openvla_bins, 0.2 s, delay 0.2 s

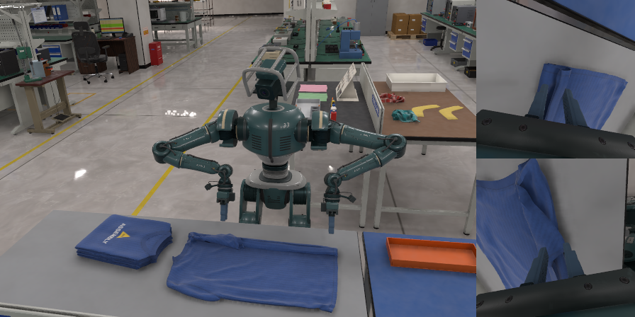R -63 264 1814, -3 100 4, 19 -4 98, 27. L 388 298 1693, -2 100 3, -19 3 -98, 27. Base. Camera 1875, -4 -91 -41

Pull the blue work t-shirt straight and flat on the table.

134 144 135 115 127 131 64 128 142 131 116 128 131 63 128 128 128
